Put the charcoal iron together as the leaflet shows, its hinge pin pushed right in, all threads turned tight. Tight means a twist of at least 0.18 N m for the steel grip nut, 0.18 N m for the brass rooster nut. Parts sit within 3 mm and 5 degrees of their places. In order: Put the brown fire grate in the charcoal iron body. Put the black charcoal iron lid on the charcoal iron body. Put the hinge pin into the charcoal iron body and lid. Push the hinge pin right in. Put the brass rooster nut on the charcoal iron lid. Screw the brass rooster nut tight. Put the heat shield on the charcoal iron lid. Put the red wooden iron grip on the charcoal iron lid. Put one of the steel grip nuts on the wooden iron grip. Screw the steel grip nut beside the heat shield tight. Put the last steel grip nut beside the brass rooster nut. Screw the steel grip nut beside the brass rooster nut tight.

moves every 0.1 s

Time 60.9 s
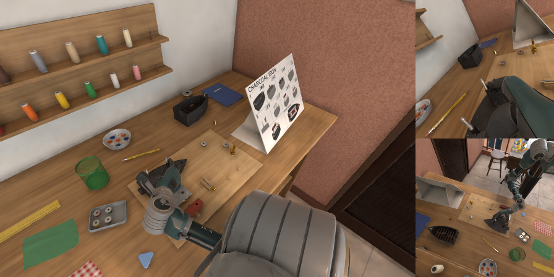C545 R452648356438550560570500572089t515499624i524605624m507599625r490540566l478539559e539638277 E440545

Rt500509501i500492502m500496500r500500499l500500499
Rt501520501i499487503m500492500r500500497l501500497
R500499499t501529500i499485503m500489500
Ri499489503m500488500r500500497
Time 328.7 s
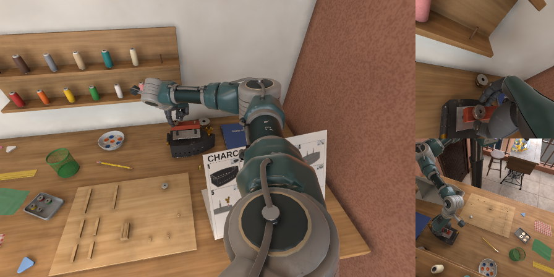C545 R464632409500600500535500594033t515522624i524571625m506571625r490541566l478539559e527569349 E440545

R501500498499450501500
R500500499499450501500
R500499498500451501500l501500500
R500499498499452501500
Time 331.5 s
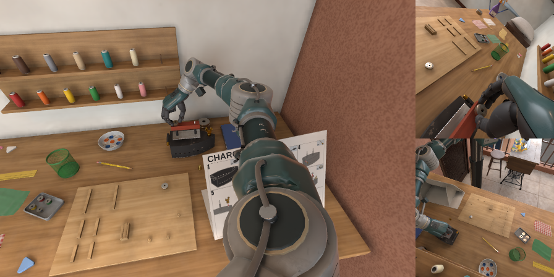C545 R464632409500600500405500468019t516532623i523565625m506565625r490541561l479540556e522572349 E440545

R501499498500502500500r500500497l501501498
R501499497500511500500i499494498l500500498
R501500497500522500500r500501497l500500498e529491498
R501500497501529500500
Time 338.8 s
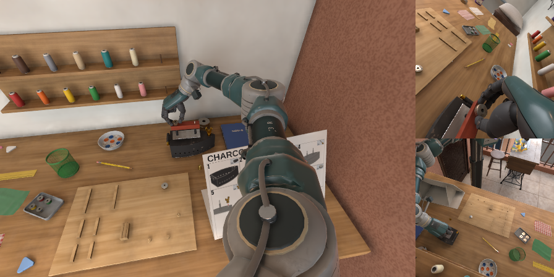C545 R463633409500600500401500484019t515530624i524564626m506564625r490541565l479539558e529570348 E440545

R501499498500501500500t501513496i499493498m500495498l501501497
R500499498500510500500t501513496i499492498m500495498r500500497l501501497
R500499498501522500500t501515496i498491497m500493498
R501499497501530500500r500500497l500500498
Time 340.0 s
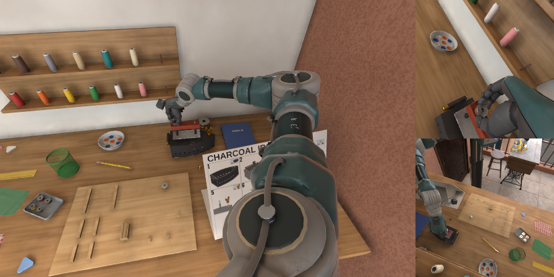C545 R463633409500600500441500581018t515531624i524564626m507564625r490542557l478542551e546563345 E440545

R500499499501533500500t502514496m499493498r500501499
R500498499501532500500e488502504
R501498499501531500500
R501498498501530500500
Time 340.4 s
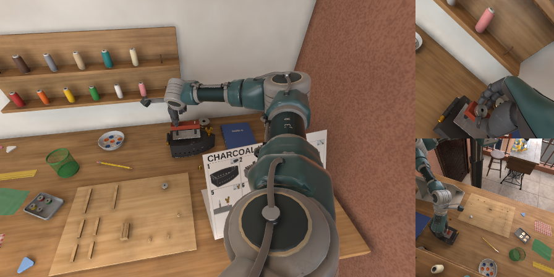C545 R463633409500600500481500598018t515531624i524564625m506563625r490543556l478542551e542564346 E440545

R501498498500529500500
R501498498500529500500t502514496i498492498m500495498
R501498498500529500500
R500498498501530499500t503516495i498491497m500494497
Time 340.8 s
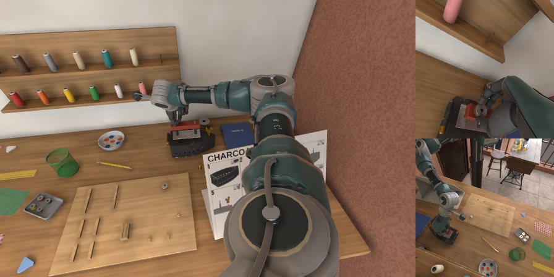C545 R464633408499600500521500598017t514531624i524564626m506562624r490543556l478542551e534567348 E440545

R500498499501529499500t503515496m500495498e470506505
R499498499500529500500i498490497m500497499
R499498499500529500500t506517495i498490497
R499498498500529500500t508519494i498490497m500496498
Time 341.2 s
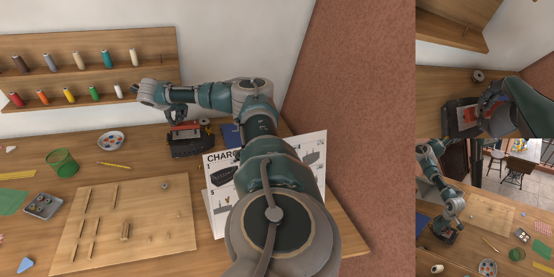C545 R463633409500600500558500581017t511531624i524563625m506561624r490543556l478542551e523569349 E440545

R500498498500528500500t509518494
R500498498500520500500t509517495
hold
R500498499500502500500t510516495m500497499
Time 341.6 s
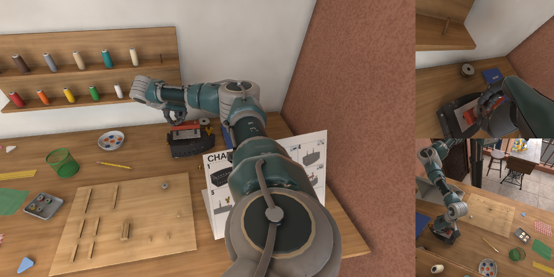C545 R464633408500600500575500566016t512531624i525564625m506560624r490543556l478542551e516571349 E440545

hold
hold
R499498500500503500500
R499498500500507500500t509516495m500499500
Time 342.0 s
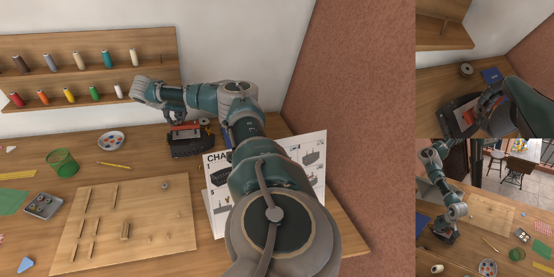C545 R463633408500600500577500563016t513530624i524564625m506560624r490543556l478542551e515571349 E440545

R498498500501510501500t510516495
R499499499501509501500t507516495m500499500
R500499499500506501500i497489497
Rm500498499
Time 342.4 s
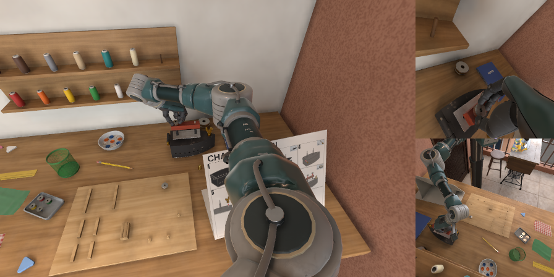C545 R463633408500600500584500555017t515531624i524564625m506561624r490543556l478542551e512572349 E440545

R500499499500500500500
hold
hold
R500499500500505501500
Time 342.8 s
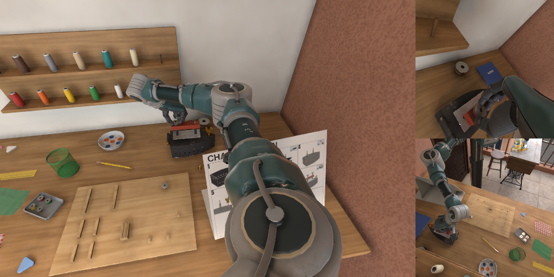C545 R463633408500600500584500554017t515531624i523564626m506561624r490543556l478542551e511572349 E440545

R500499500500510500500e486499499
R500499499500509500500
hold
hold
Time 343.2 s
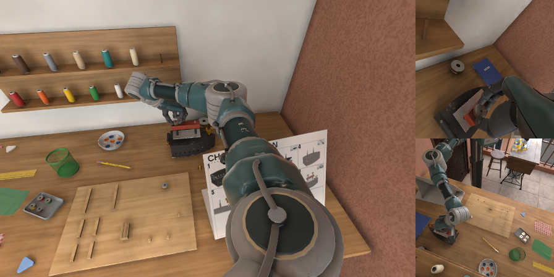C545 R463632408500600500589500546017t514531624i523564626m506562624r490543556l478542551e508571349 E440545

Rt507513496i499492497
Rt502504499i500497499m500499500
Rt500499500i500501500m500501500
Rt500499500i500501500m500502500
R500499499t501498500i499502500m500502500
Rt501498500i500503500m500503500
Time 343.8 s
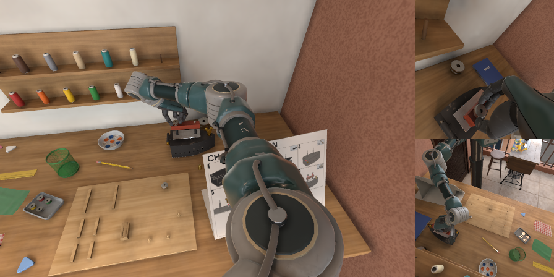C545 R463632409500600500589500546022t513528624i523566626m506564625r490543556l478542551e508571349 E440545

Rt501495500i500505500m500506500r500499501l500499501
Rt501494500i500505500m500506501r500497503l500500503
Rt501496500i500503500m500505501r500498506l500499503
Rr500499504l501498506
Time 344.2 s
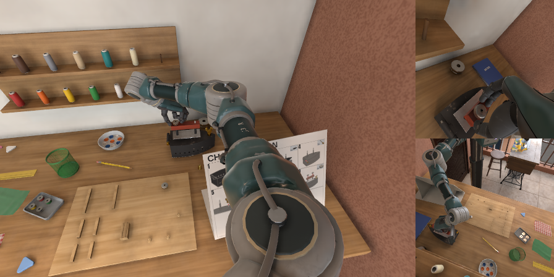C545 R463632408500600500589500546033t514522624i523571626m506570625r490540560l478541554e508571349 E440545

R501499498500498500500r500500503
R501499498500485500500r500500502l500500503
R501499499500471500500r500500502l500500502
R502499499500463500500r500500502
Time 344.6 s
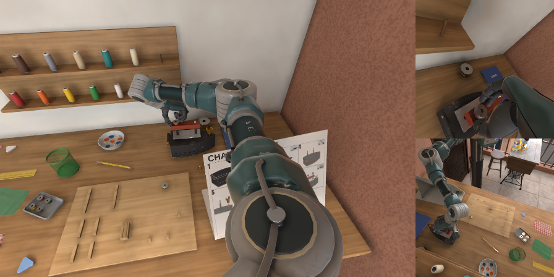C545 R463632409500600500574500567034t514522624i523571626m506571625r490540563l478540558e514570349 E440545

R502499499500462500500r500500502
R501499498500462500500r500500502
R500499498499462501500r500500502l500500501
R500499499499461501500
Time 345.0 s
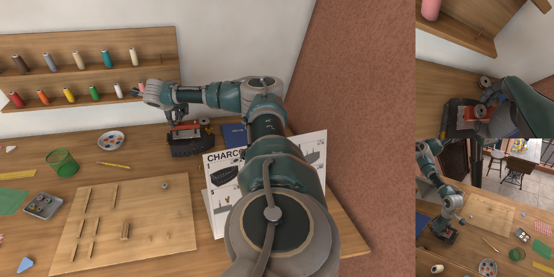C545 R463632409500600500529500596034t514522624i523571626m506571625r490540566l478539559e529568349 E440545

R501499499500464501500
R501499499500477500500
R500499499500491500500
R499499499500498501500
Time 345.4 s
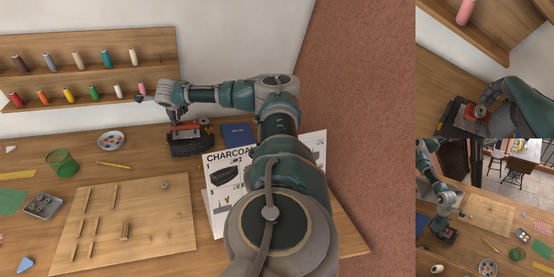C545 R463632409501600500501500600034t514522624i523571626m506571625r490540566l478539560e536566347 E440545

hold
hold
hold
R500499498t501506500i500494500m500494500
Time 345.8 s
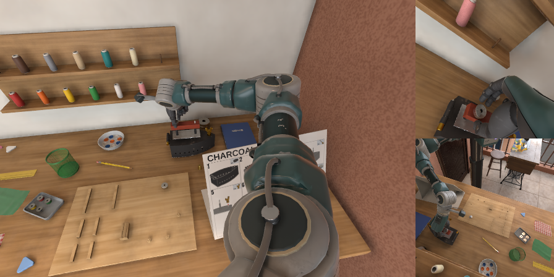C545 R463632409500600500501500600034t515522624i523571626m506571625r490540566l478539560e537566347 E440545

R499500497t501511500i500489500m500489500
Rt501508499i500496499m500496499r500500499l501500499
Rt500501500i500498500m500499500r499500500l501500500
Rt500507498i500494498m500495498l500500499
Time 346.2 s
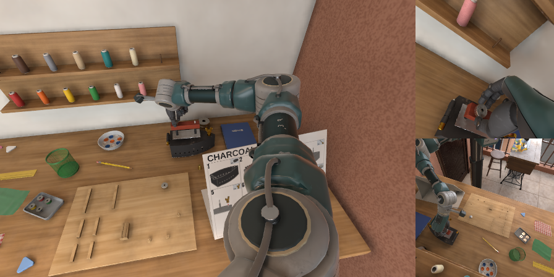C545 R463632409500600500501500600022t515528624i523566626m506565625r490540566l479539559e537566347 E440545

Rt502519494i499487497m500489496r500501498l500500498
Rt503530488i498482494m500484493r501500497
Rt503531488i497483494l501500497
Ri497483494r500500497
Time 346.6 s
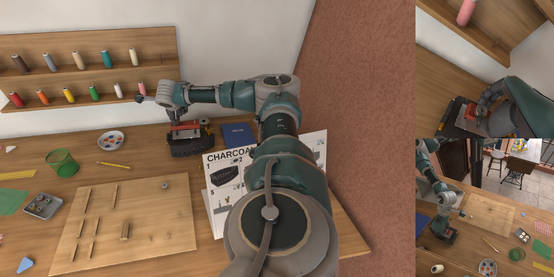C545 R463633409500600500501500600017t516531624i524563625m507562625r490540563l479539557e537566347 E440545

Rr500500497l501501498
Rt503529488l501501498
R500499499500502500500t502527489i497484494m499487494r500500497l500500498e497496501
R500498498500512500500t502525490i497485495m499488495l500500498e488500503
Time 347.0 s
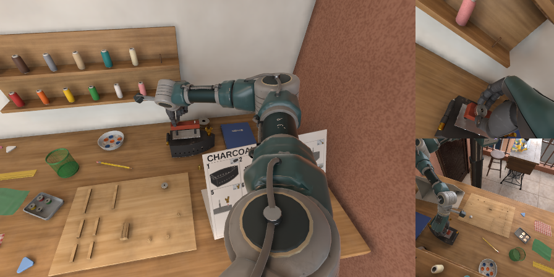C545 R463633409500600500504500600017t516531624i525563625m507562625r491540560l479540554e536565347 E440545

R500498498500522500500t502523491i497486495m499489495r500501497l500500498
R500499498501528500500t502522492i497487496l500501498
R500498498501530500500t504521492m499489495
R501498498500530499500t506521493i497488496r499501499l500501499
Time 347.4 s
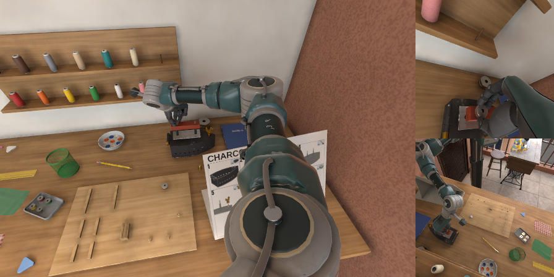C545 R463633408499600500541500591017t511531623i524562625m506564625r491541557l479541552e529568348 E440545

R501498498500530499500t508520493r499501499l500501499
R501498498500530500500t509520493
R501498498501529500500t510520493r500501499e469504501
R499498498500519500500m500492497
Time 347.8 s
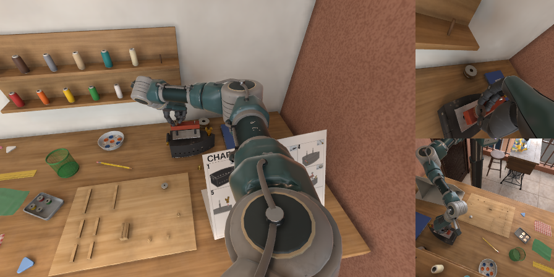C545 R463633408500600500574500568015t511531623i524563626m505559624r490542556l478542551e517570349 E440545

hold
R499498499500501500500t512520494m500494498r500501500
hold
hold
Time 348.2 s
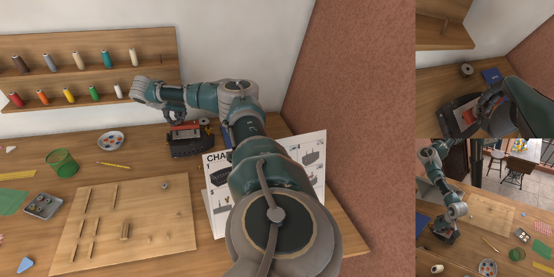C545 R463633408500600500576500565014t512532624i524564626m505557623r490543556l478542551e515570349 E440545

Rt505510497i499493498m500499499
Rt499500500i500499500m500501500r500499500
Rt499499500i500501500m500502500
Rt500498500i500501500m500502500
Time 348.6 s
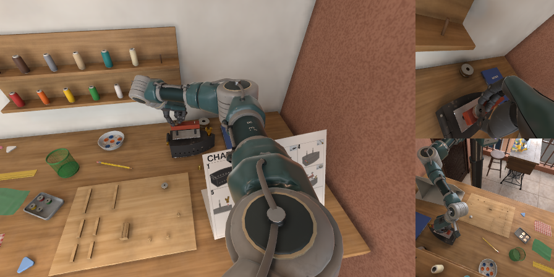C545 R463633408500600500576500565017t510530624i524565626m505559624r490542556l478542551e515570349 E440545

Rt501498500i500502500m500502500
Rt501498500i500502500m500503500
Rt503492500i500508500m500511501r500500503l500499503
Rt503492500i500507499m501514501r500499504
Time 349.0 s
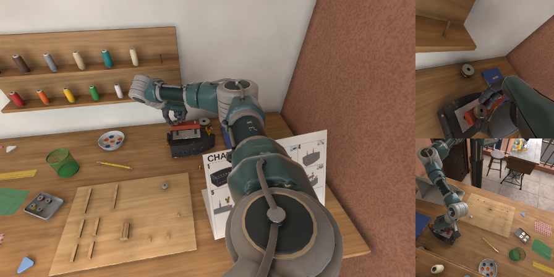C545 R463633409500600500576500565029t512524624i524571626m505567624r490542558l478541552e515570349 E440545

Rt503494500r500497504l501498506
Rm501504501r500499505l500499503
Rm500499500r500500504l500500503
Rm500498500r500501503l500500502
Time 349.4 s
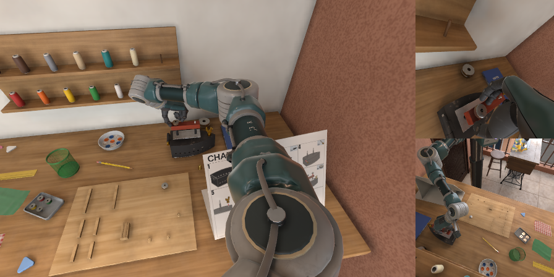C545 R463633408500600500575500566038t514520624i524574625m506574625r490540563l478540557e515570349 E440545

Rt501500500r500500502
Rr500500502
Rl500500501
hold
R501497499
R501493499l501499501
R500486498
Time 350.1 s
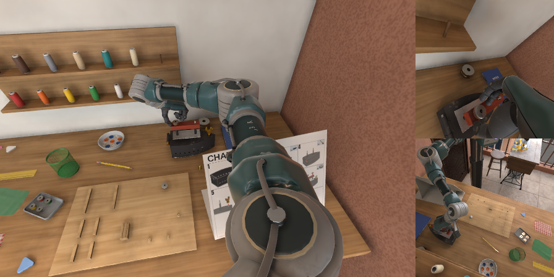C545 R463632409500600500575500566038t515520624i524574625m506573625r490541566l478540559e515570349 E440545

R500478497
R500474494500496500500
R499475487500491500500
R498482480500487500500
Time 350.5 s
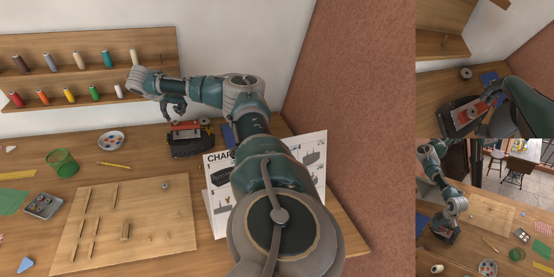C545 R463624407500600500573500568038t515520624i524574625m506573625r490540566l479539560e519567350 E440545

R496489476500484500500
R496494474500482500500
R496496474500482500500
R497496476500484500500
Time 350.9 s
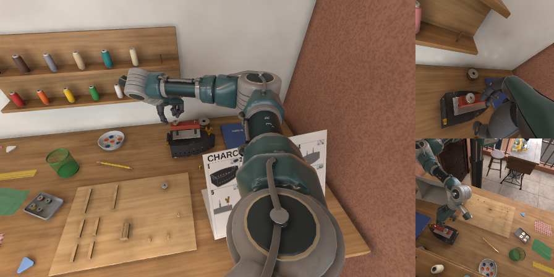C545 R461620397500600500553500585038t515520624i524574625m506573625r490540566l479539560e527565349 E440545

R497497480499486500500
R498498485499490500500
hold
R500499497
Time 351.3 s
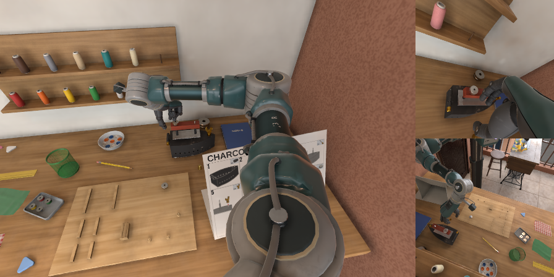C545 R460619391500600500540500592038t515520624i524574625m506573625r490540566l479539560e531565349 E440545

hold
hold
hold
hold
R500499499
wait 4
R500500498499499500500
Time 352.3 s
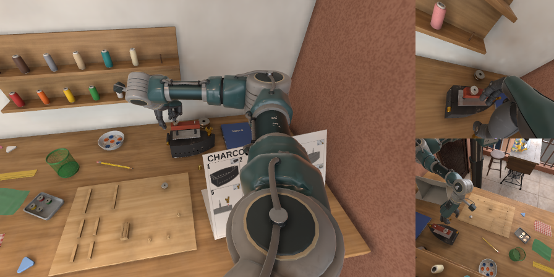C545 R460619392500600500540500591038t515520624i524574625m506573625r490540566l479539560e531565349 E440545

R501501497498497498500
R501504495497496497500
R501506493495494495500
R501508491493492494500
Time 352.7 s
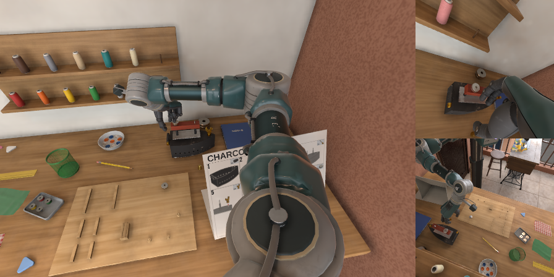C545 R460621390504600495535503593038t515520624i524574625m506573625r490540566l479539560e530565349 E440545

R502508490491489493500e497496501
R503510488490487493500
R503510487489485492500
R503513485487483491500
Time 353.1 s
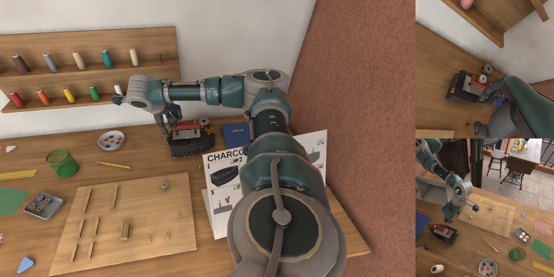C545 R462625386516597484519513597038t515520624i524574625m506573625r490540566l479539560e530564349 E440545

R503513485486481490500
R504513484485480490500
R505513482483478490500
R506512481482476491500e495498501
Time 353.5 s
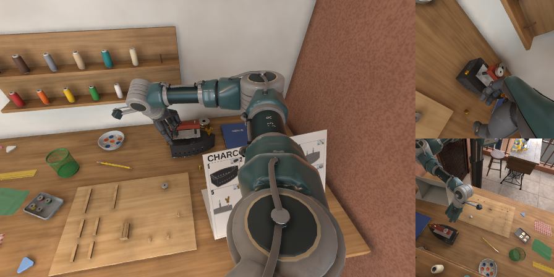C545 R463629380533590473498529596038t515520624i524574625m506573625r490540566l479539560e528565349 E440545

R506512482481475492500
R506511482481473493500
R506512481480472493500
R506510482479471495500e493501501
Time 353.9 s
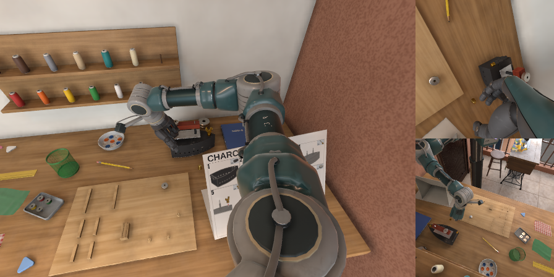C545 R466634373554577467471554579038t515520624i524574625m506573625r490540566l479539560e526565349 E440545

R505509483478470496500e492500501
R505508484478469498500e493498501
R505509485478468500500e493500501
R504508486479468501500e495502500
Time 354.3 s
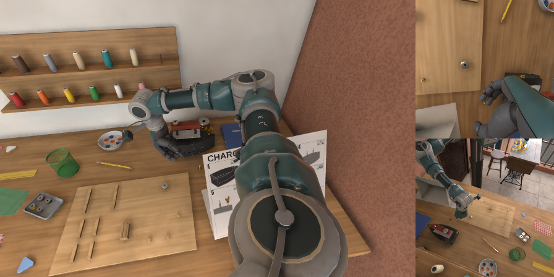C545 R469638366573564474445576535038t515520624i524574625m506573625r490540566l479539560e524565350 E440545

R503508487479469503500e495501500
R502508488479469505500e492501501
R502508489479469507500e495502500
R500508490480469508500e494502500
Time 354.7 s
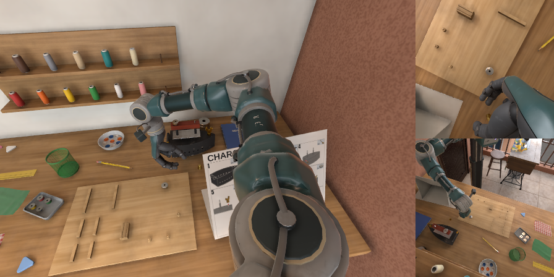C545 R470642362577563490436576486038t515520624i524574625m506573625r490540566l479539560e521565350 E440545

R499508491480470510500e493502500
R497508492481471511500e493501500
R497508492482473513500e495502500
R495508493484474514500e494501500
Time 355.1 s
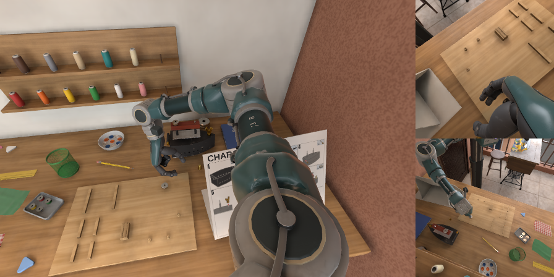C545 R469646360568573502441557443038t515520624i524574625m506573625r490540566l479539560e519566350 E440545

R495508494485475515500e494499500
R493508494486476515500e492499500
R493507495488478515500e494501500
R492506495489479516500e495502500
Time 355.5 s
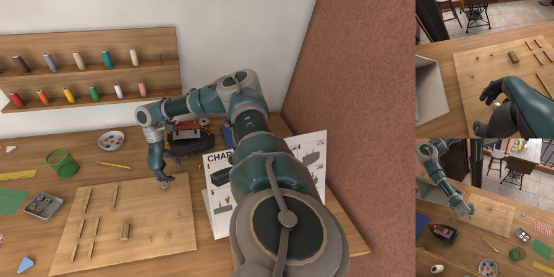C545 R465650358549587507456532416038t515520624i524574625m506573625r490540566l479539560e517566350 E440545

R492505496490481516500e495502500
R491505496491483515500e493501500
R491505496492484514500e495501499
R491504496493485514500e496501499
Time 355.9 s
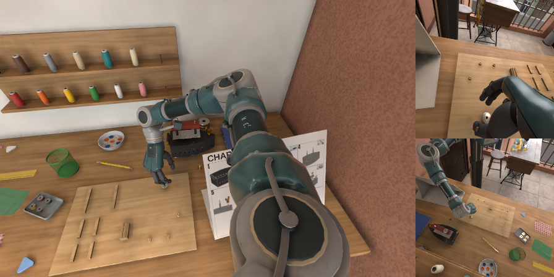C545 R461652357528596506474513404038t515520624i524574625m506573625r490540566l479539560e515566350 E440545

R493503496494487513500e495501500
R493503497496489512500e496500500
R493502498497491511500e497501500
R494501498497492510500e497502500
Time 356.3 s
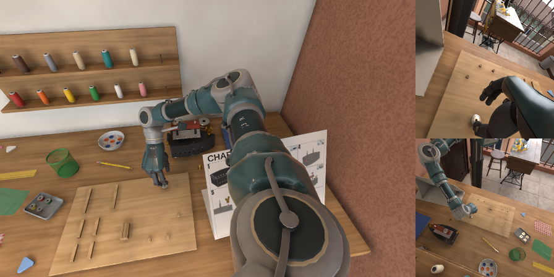C545 R457654357511599503488504401038t515520624i524574625m506573625r490540566l479539560e514566350 E440545

R495501498497493508500e495502500
R496501497498494506500e495502500
R497500498499496504500e496502500
R499499498500498503500
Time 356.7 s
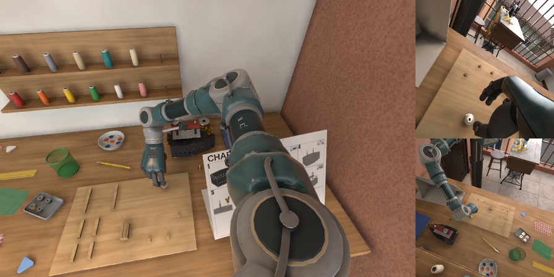C545 R455655356502600500497500400038t515520624i524574625m506573625r490540566l479539560e513566350 E440545

R500499499500499502500
hold
hold
R501501498
